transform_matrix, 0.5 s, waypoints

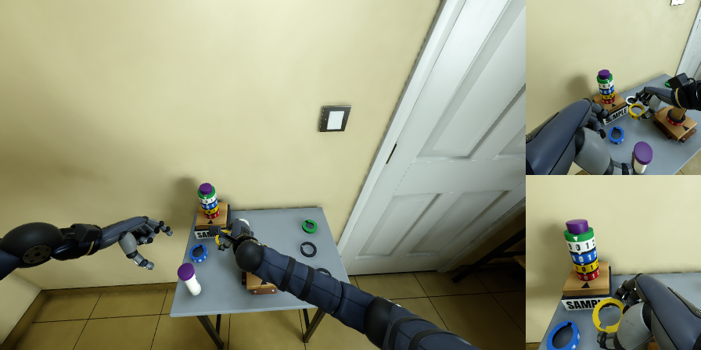R 523 99 88, 22 57 -79, 95 -32 3, 35, tips 15 12 124, 15 79 125, 6 44 66, -10 41 59, -21 40 53. L 421 242 216, -10 -49 -87, -98 20 0, 51, tips 15 -2 124, 15 -92 125, 6 -44 74, -10 -40 66, -22 -39 59. Base. Camera 135 -5 685, 76 -4 -64, -6 -100 0
right matrix: 0.241 0.946 0.218 0.523 0.753 -0.324 0.573 0.099 0.612 0.026 -0.790 0.088; gripper: 0.035; thumb: 0.015 0.012 0.124; index: 0.015 0.079 0.125; middle: 0.006 0.044 0.066; ring: -0.010 0.041 0.059; little: -0.021 0.040 0.053
left matrix: -0.177 -0.979 -0.100 0.421 -0.848 0.203 -0.490 0.242 0.500 -0.002 -0.866 0.216; gripper: 0.051; thumb: 0.015 -0.002 0.124; index: 0.015 -0.092 0.125; middle: 0.006 -0.044 0.074; ring: -0.010 -0.040 0.066; little: -0.022 -0.039 0.059
base: 0.000 0.000 0.000

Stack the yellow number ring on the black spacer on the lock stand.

right matrix: 0.027 0.994 0.108 0.500 0.796 -0.087 0.599 0.065 0.605 0.070 -0.793 0.169; gripper: 0.020; thumb: 0.016 0.024 0.123; index: 0.016 0.067 0.124; middle: 0.006 0.045 0.062; ring: -0.011 0.042 0.056; little: -0.021 0.042 0.051
left thumb: 0.015 -0.001 0.124; index: 0.015 -0.092 0.126; ring: -0.010 -0.041 0.066; little: -0.021 -0.039 0.059
